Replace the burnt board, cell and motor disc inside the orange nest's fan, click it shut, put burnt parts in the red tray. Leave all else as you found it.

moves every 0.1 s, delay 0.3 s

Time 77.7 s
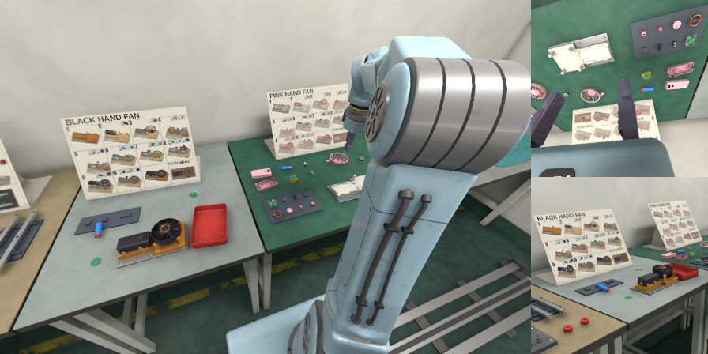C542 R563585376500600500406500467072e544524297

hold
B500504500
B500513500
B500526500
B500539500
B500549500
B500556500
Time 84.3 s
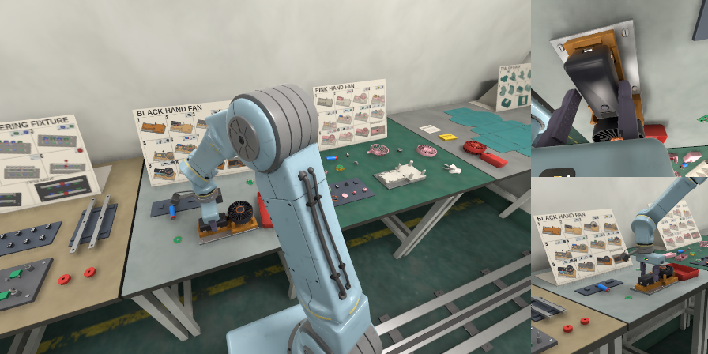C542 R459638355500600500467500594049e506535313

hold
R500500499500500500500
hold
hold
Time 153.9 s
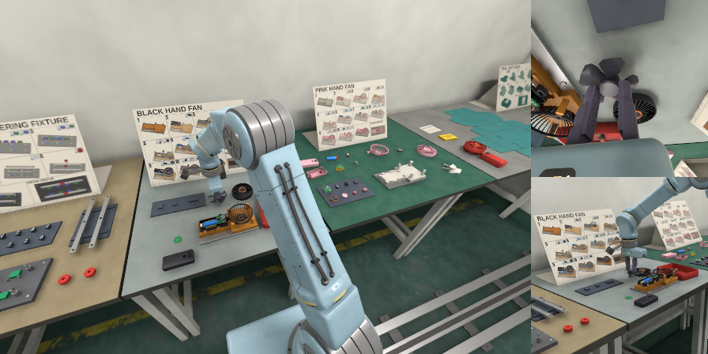C542 R458640382500600500468500595023e500546327

hold
R500500500
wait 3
R500500500500500500510
R500500500500500500508
hold
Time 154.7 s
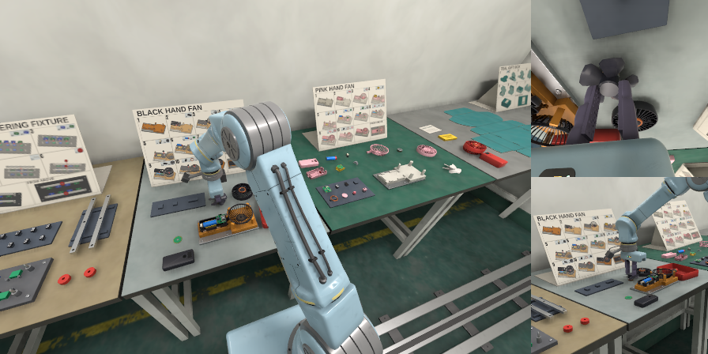C542 R458642382500600500468500595023e500546328

hold
hold
hold
R501492499499500502500
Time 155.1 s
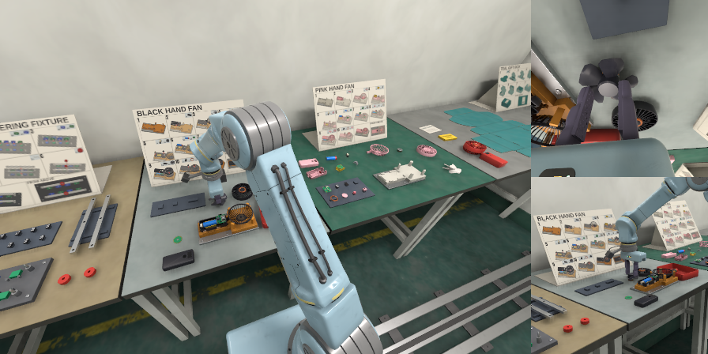C542 R458642382500600500468500595032e500546328

R503483497498499505497
R512478489496498512500
R520480479493497519500
R526484473491496524500e547478488
R527490470490496526500e542482488
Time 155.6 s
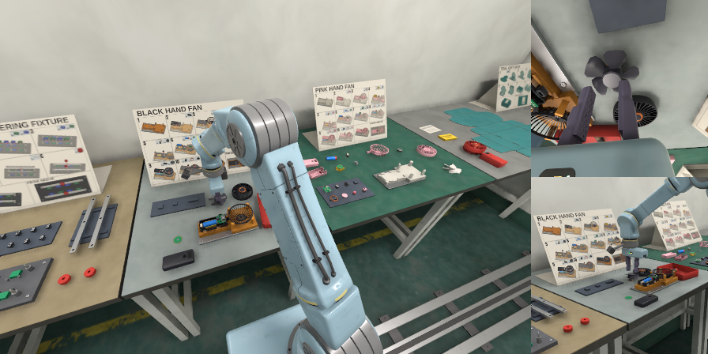C542 R460636380491600496466501594029e507542326

R528496470490496526500e539488494
R529500470490496525500
R525504475492497519500
R517506483495498512500
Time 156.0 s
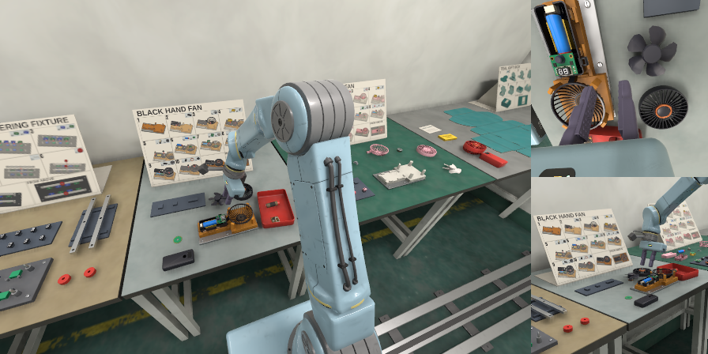C542 R471631368458589482461500592029e525535322

R508505491497499506500
R504502497
R501501499
hold
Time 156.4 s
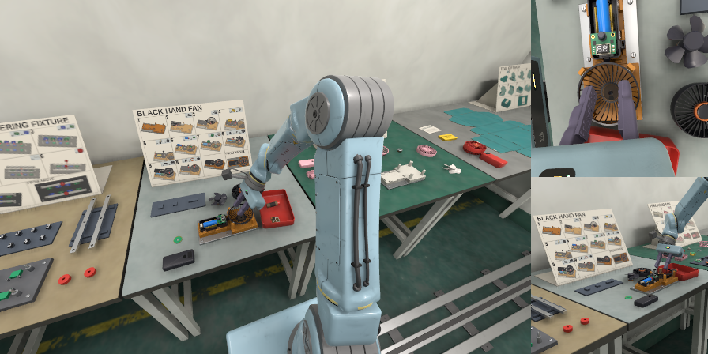C542 R479633361442577474458499591029e534534323

hold
hold
R500508500
R500515500499499499500
R500515500
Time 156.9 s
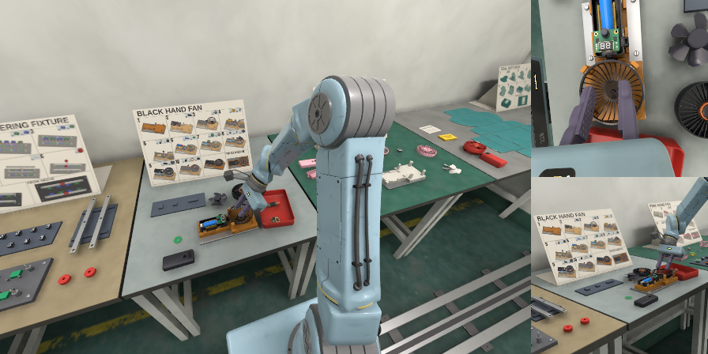C542 R479633360442577473458500591029e534534324

R500511500
R501509500
R500509500
R500508499
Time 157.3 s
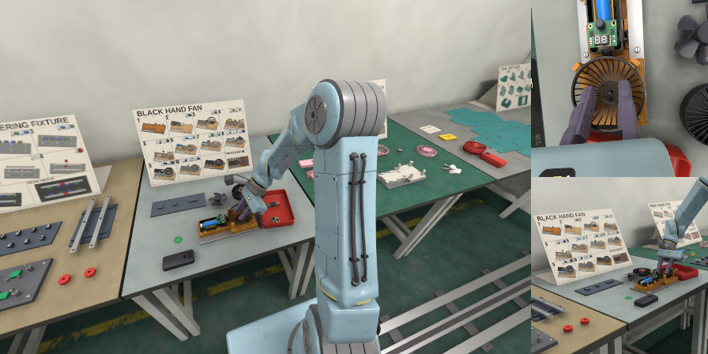C542 R479639360442577472457501590029e534537328

R500509499
R500509499
R500509499500500499490
hold
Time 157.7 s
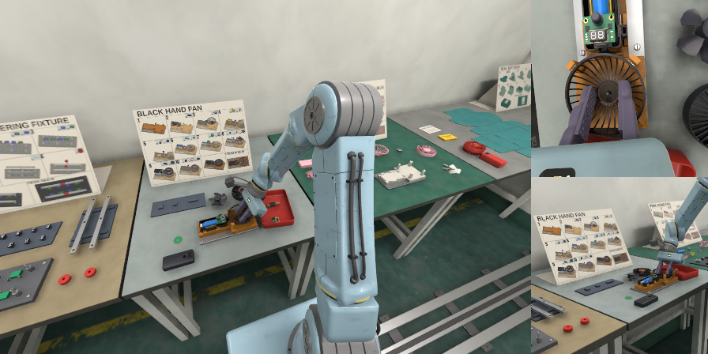C542 R479640361442576472457501590029e534538330

R501509498
hold
R500509499
hold
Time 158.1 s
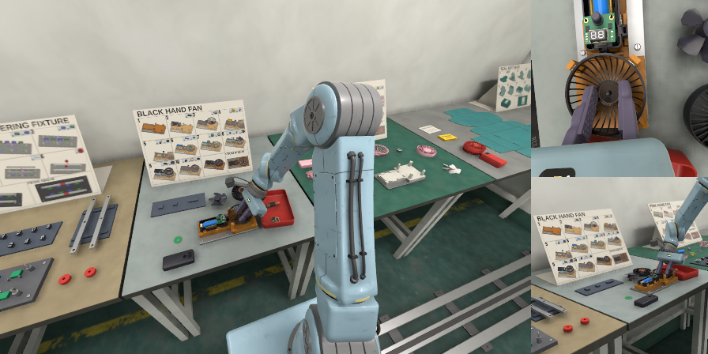C542 R480640361442576472457501590024e534538330

R500508499501500499494
hold
hold
R500499499500500499500
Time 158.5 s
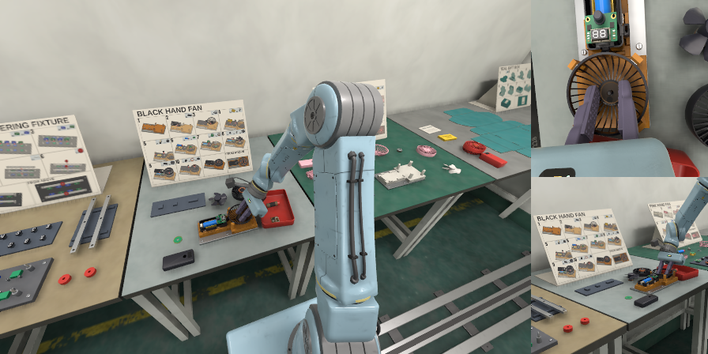C542 R480640360442576472458501591024e534538329

R500489499
R502479500
R506477501501500499500
R519482504502500496500
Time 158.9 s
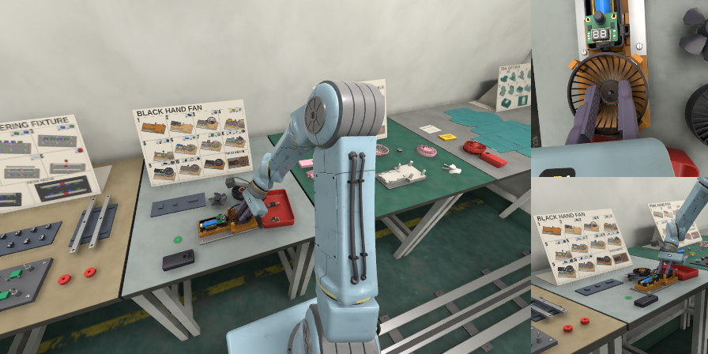C542 R480638360442577472458501591024e534537327

R534489507503500493500
R545497510504500491500
R549503511505500489500
R550508511505500489500
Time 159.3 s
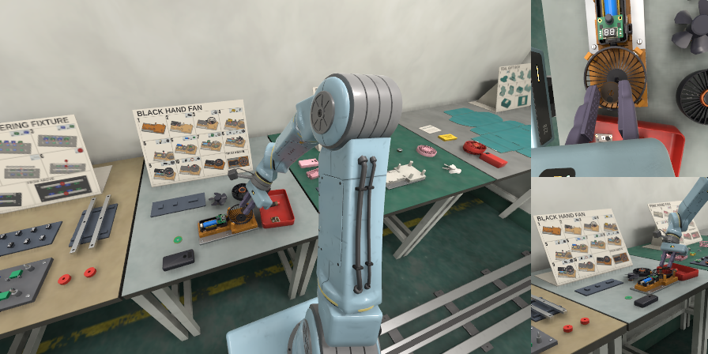C542 R488631362447581475458500591024e536532320

R547511510505500489500
R535513507503500492500
R522512504502500495500
R510508502
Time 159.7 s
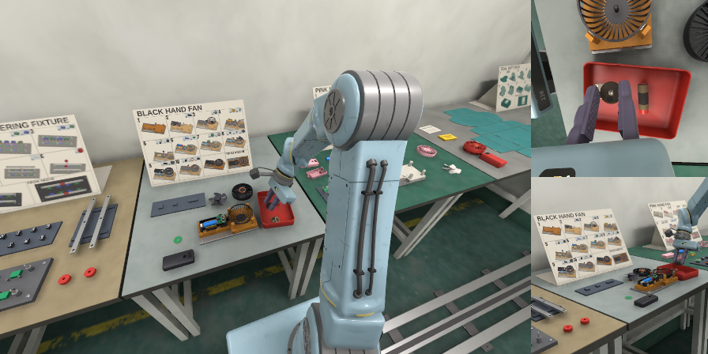C542 R509633366459589481458500591024e539531318

hold
R500500500
hold
hold
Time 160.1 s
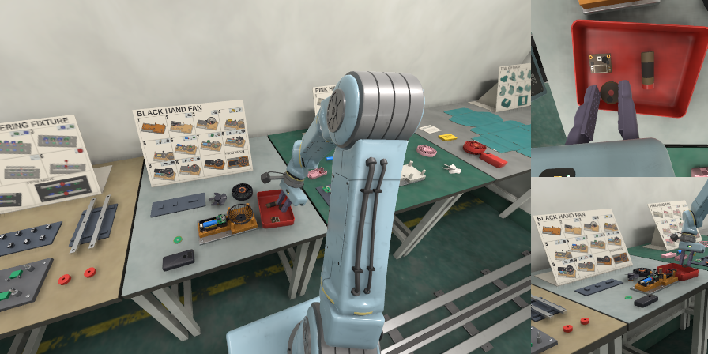C542 R515637368463591483458500591024e540532319

R499510502
R498518504
R498520503
R499516501
R500512500
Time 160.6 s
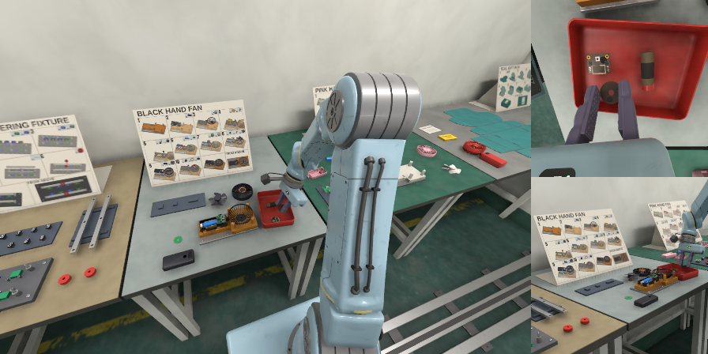C542 R514641368463591483458500591024e540534322

R500507500
hold
hold
hold
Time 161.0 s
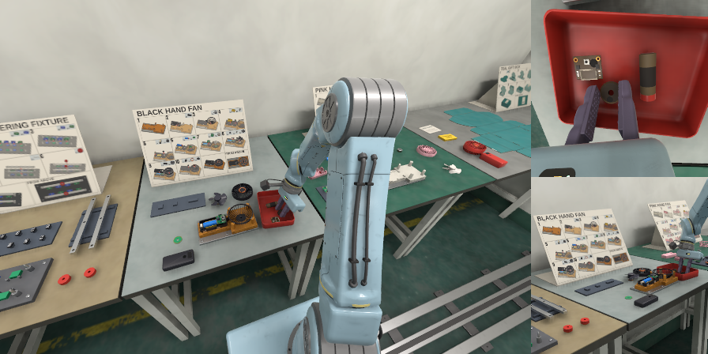C542 R514646369463591483458500591024e540536326

R500501500500500500510
R500501500500500500505
hold
hold
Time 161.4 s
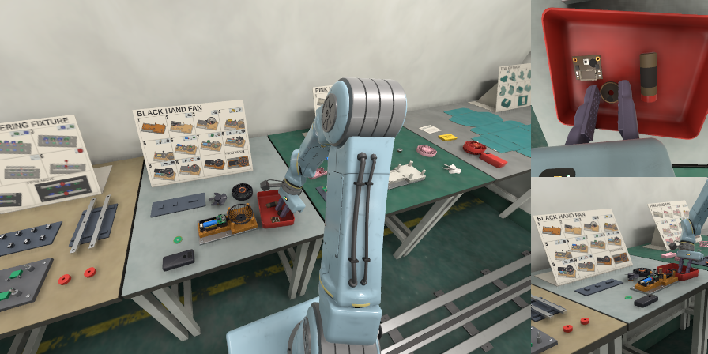C542 R514646369463591483458500591027e540536326

hold
hold
R499492501
R497484501500500500506
R488478497
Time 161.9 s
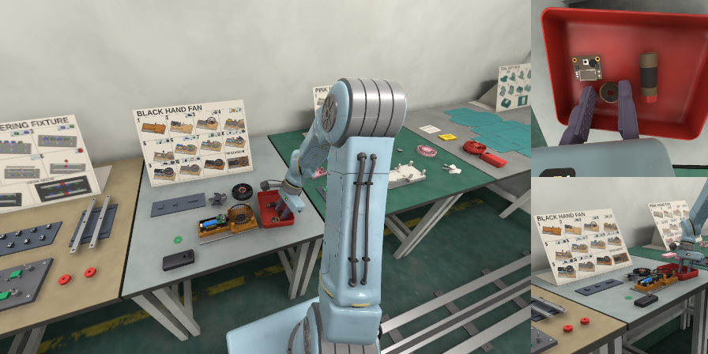C542 R514646369463591483458500591029e540536326

R477476493
R464478489
R456483487501500499500
R451488486
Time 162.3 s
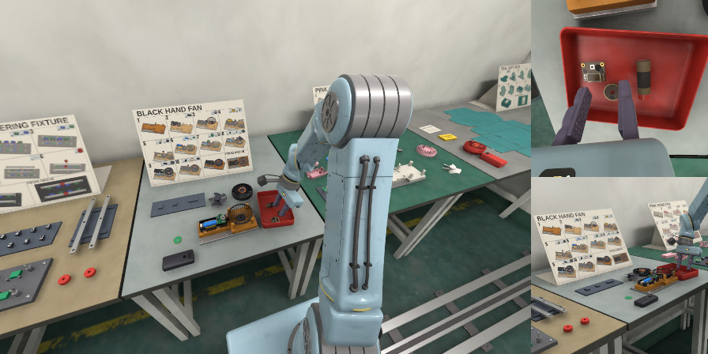C542 R509637367463591483458500591035e538532320

R451491485501500499500
R451493486500500499500e485499493
R449494485500500499500
R449497485501500499500
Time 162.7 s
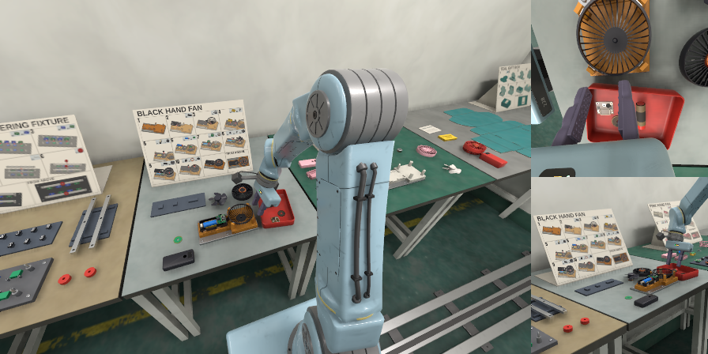C542 R489632361465592484458500591035e530529313

R450498485
R450499485500500499500
R450501485500500499500
R449503485501500499500
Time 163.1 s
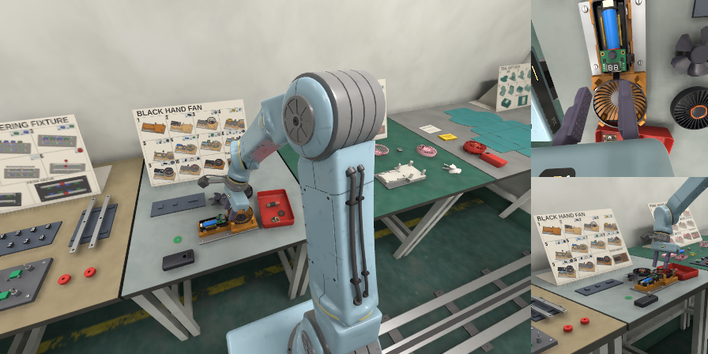C542 R467630354467593484458500591035e522530312

R450505485
R452508485501500499500
R457512487
R469515491
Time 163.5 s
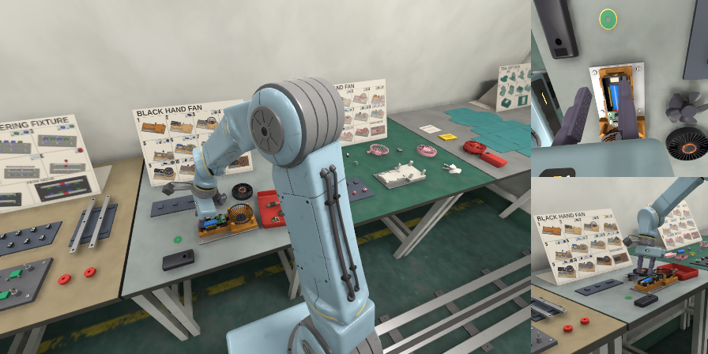C542 R445631347468594485458500591035e510533312

R482515495
R492509498
hold
hold
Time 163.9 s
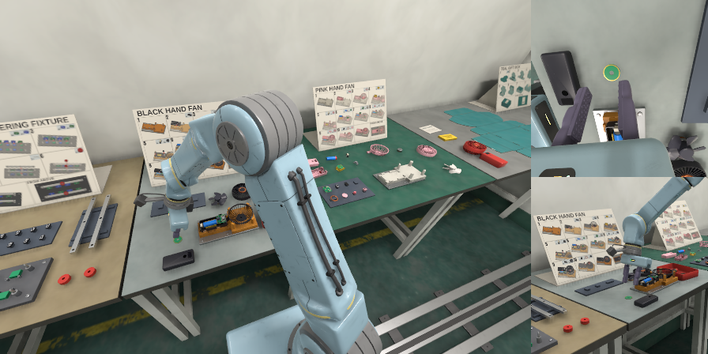C542 R431637343469594486458500591035e500538314

hold
hold
R500510499
R499519498
R499522498
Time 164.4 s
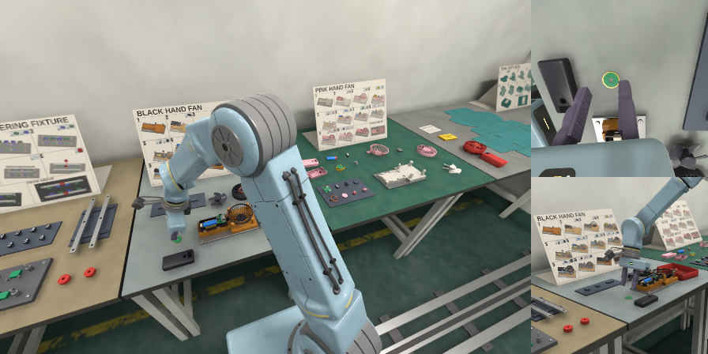C542 R431637343469594486458500591035e500538314

R500518499
R500512500
R500507500
R501503498
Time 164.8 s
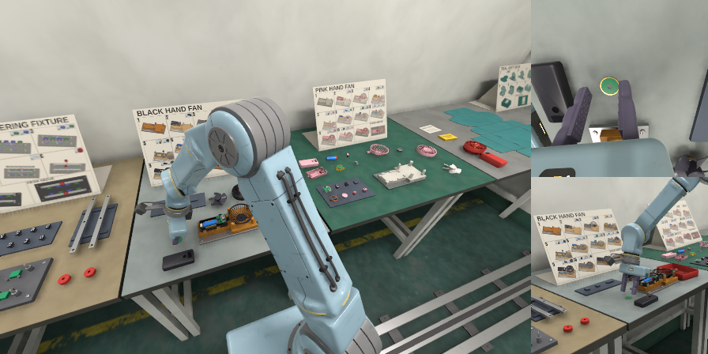C542 R430645342469594486458500591035e497541318

R502501497
hold
R501501498
hold
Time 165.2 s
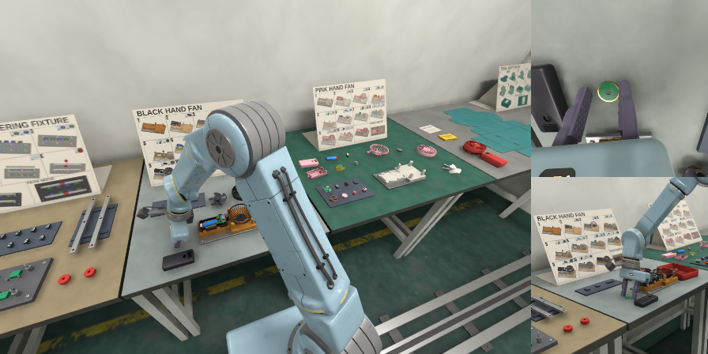C542 R431647342469594486458500591034e496542318

R501501499500499500492
hold
hold
hold
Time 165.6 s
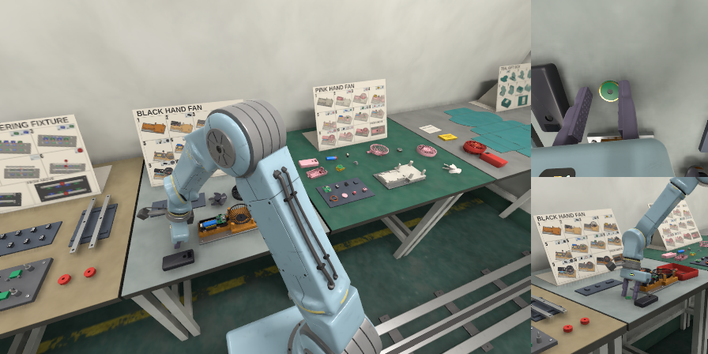C542 R431647341469594486458500591034e497542318

R499501501500500500490
hold
hold
R500501500501500500494
